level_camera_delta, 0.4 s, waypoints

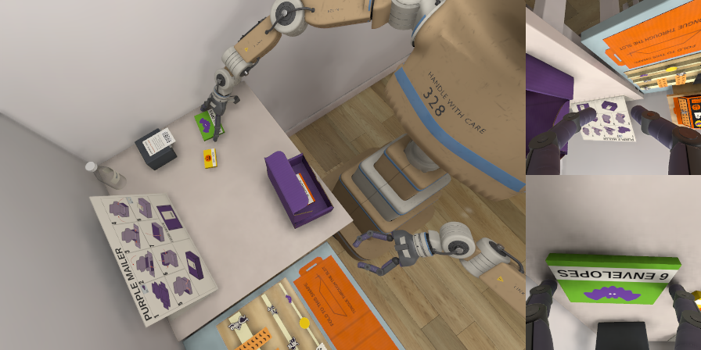R -281 956 562, -47 86 -21, 40 0 -92, 126, tips 0 -74 146, 0 74 147. L 214 850 58, -83 54 -10, 11 -1 -99, 40, tips 0 29 146, 0 -28 147. Base. Camera 971, -7 94 34, 100 7 0

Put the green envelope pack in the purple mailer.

R500500500500500500481t500512500i500488500 L500500500500500500499t500500500i500500500 B500500500
